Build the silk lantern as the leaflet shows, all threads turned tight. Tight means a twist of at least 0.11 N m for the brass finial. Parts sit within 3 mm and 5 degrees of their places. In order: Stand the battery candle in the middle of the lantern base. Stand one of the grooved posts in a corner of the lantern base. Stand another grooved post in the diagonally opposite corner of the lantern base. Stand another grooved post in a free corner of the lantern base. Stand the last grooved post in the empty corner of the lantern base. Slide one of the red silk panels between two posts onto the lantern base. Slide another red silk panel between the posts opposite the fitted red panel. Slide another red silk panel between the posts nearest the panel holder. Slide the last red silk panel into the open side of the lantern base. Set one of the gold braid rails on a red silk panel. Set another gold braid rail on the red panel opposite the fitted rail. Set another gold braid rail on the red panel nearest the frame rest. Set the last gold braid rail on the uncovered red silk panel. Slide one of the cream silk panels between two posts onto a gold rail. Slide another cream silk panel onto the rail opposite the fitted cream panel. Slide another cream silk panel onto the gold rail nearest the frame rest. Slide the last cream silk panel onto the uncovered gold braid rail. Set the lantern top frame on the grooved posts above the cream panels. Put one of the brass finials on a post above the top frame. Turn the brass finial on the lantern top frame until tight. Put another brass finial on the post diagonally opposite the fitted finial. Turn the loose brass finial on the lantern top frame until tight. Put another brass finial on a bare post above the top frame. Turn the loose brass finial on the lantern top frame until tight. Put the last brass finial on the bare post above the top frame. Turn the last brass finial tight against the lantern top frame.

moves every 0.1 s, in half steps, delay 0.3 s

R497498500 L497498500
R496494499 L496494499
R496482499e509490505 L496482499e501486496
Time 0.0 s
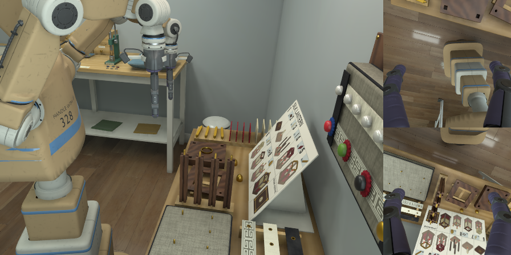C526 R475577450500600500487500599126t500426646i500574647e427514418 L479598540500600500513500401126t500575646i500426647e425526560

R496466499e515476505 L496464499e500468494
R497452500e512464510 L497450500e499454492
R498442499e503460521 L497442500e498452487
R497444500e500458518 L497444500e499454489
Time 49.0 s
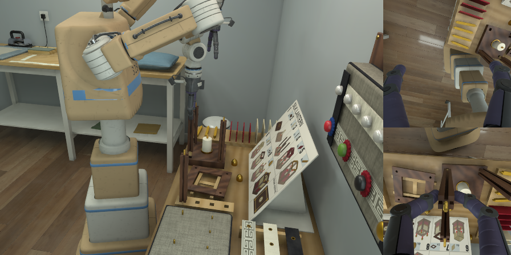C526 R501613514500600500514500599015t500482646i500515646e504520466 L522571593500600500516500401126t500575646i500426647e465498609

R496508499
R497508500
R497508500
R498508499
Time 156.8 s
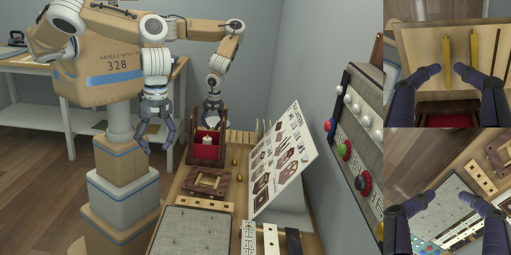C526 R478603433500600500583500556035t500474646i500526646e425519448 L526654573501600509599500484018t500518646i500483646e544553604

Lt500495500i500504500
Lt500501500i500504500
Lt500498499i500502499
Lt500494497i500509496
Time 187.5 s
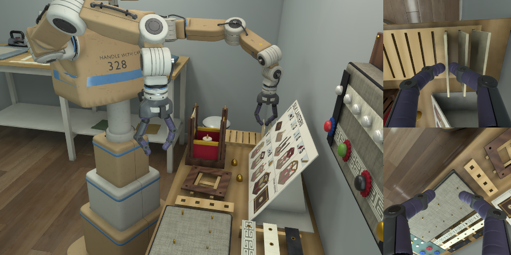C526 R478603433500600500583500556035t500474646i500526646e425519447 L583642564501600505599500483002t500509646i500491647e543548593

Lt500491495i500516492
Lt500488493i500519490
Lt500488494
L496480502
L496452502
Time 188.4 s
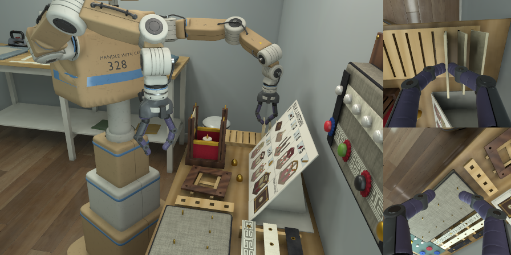C526 R478603433500600500583500556035t500474646i500526646e425519447 L583637564501600505599499483000t500508645i500492646e543544594

L420410442e478430476
L413416436502498501500e472428465
L410422436e467432459
L407424434500498503500e462438452
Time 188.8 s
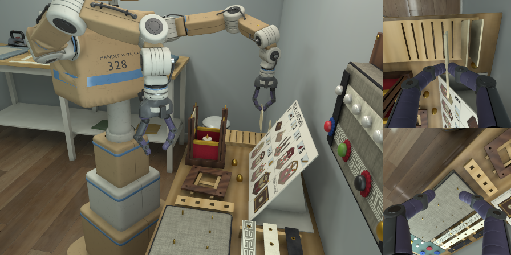C526 R478603433500600500583500556035t500474646i500526646e425519447 L574618557502600504599499484000t500508645i500492646e540530595

L405426432500498503500e456440447
L407430431500498503500e450444444
L408434432e446446443
L416444438500498503500e449460446
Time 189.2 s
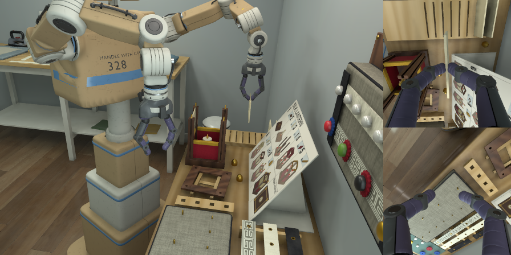C526 R477603433500600500583500556035t500474646i500526646e425519448 L556602544502600505599499485000t500508645i500492646e533516588

L431460451e461478456
L448480466
L467500480
L485518493
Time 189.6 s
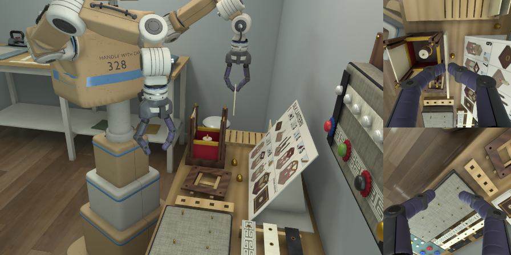C526 R477603433500600500583500556035t500474646i500526646e425519448 L538590530501600505599500487000t500508645i500492646e523507579

L496524499
hold
hold
hold
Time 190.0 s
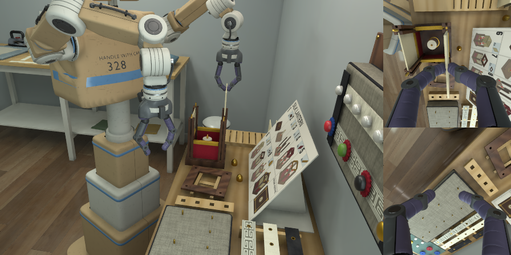C526 R477603433500600500583500556035t500474646i500526646e425519448 L533591526500600505599500487000t500508645i500492646e523509576

hold
L497498503
L499500504
L499504504499500502500
L499508504499500504500
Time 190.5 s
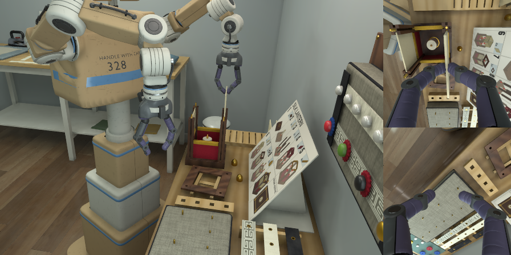C526 R477603433500600500583500556035t500474646i500526646e425519448 L533592526500600505599500487000t500508645i500492646e523509576

L497508503
L497508503
L497506503
L497506503
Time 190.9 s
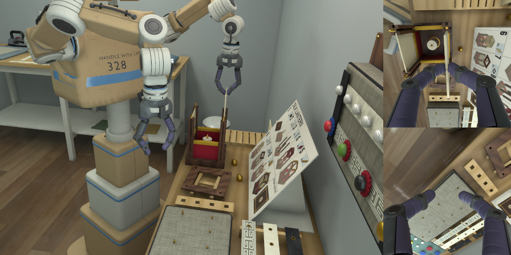C526 R477603433500600500583500556035t500474646i500526646e425519448 L533594526498600504599502487000t500508645i500492646e524510576

L499506502
L499504502
hold
hold
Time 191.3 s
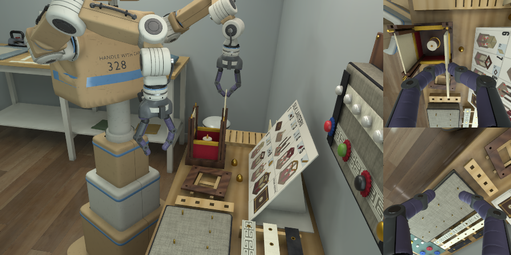C526 R477603433500600500583500556035t500474646i500526646e425519448 L533596526498600504599502487000t500508645i500492646e525511576

L497498503
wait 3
L500498506
hold
L499498504
hold
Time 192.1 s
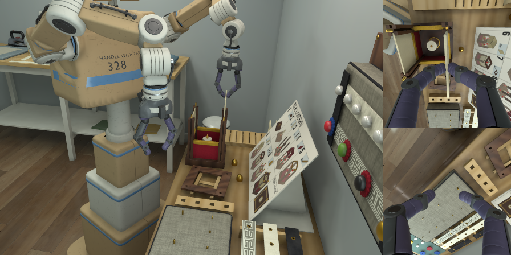C526 R477603433500600500583500556035t500474646i500526646e425519448 L533596526498600504599502487000t500508645i500492646e525511576

hold
L496524502
L496554502
L496578502
L499582502
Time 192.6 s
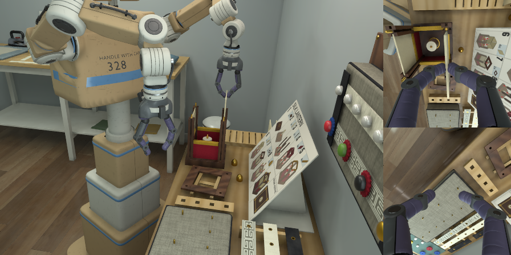C526 R477603433500600500583500556035t500474646i500526646e425519448 L533596526498600504599502487000t500508645i500492646e526512576

L499570502
L497546503t500492496i500514493
L496524502t500497499i500505498
Lt500501500i500499500
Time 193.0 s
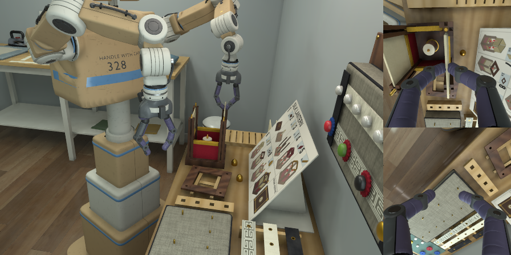C526 R477603433500600500583500556035t500474646i500526646e425519448 L533613526498600505599503487000t500508645i500492646e530522574

Lt500503500i500497500
Lt500503500i500497500
hold
Lt500502500i500498500
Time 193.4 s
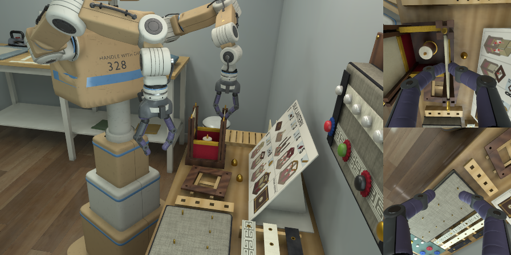C526 R477603433500600500583500556035t500474646i500526646e425519448 L533617526498600505599502487001t500509645i500491646e531524573

Lt500502500i500498500
hold
Lt500502501
hold
hold
